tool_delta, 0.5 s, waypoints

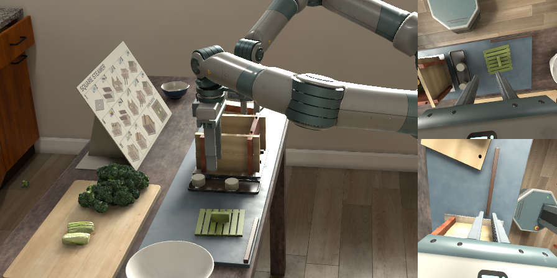R 84 925 1936, 0 100 0, 98 0 -21, 23. L -27 811 1545, 0 100 0, -21 0 -98, 51. Base. Camera 976, -2 44 90, 100 5 0

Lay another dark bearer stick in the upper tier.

R499501526500499500500 L500500500 B500500500
